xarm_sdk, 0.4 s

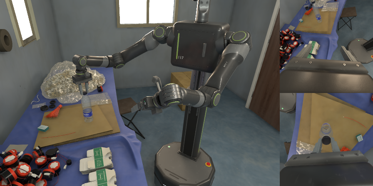R 525 -545 238, 0 0 -100, 98 -20 0, 29. L 597 -35 326, -20 -72 -67, -87 45 -22, 100. Camera 1209 372 786, -73 -51 -46, -57 82 0
right.set_servo_cartesian([525.1, -545.0, 238.3, 179.8, 0.2, 78.5])
right.set_gripper_position(226)
left.set_servo_cartesian([596.9, -34.6, 326.0, -161.6, -45.2, -130.6])
left.set_gripper_position(770)

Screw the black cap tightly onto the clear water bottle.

right.set_servo_cartesian([525.6, -545.1, 235.6, 179.9, 0.0, 78.5])
right.set_gripper_position(427)
left.set_servo_cartesian([597.5, -35.2, 325.8, -161.6, -45.2, -130.6])
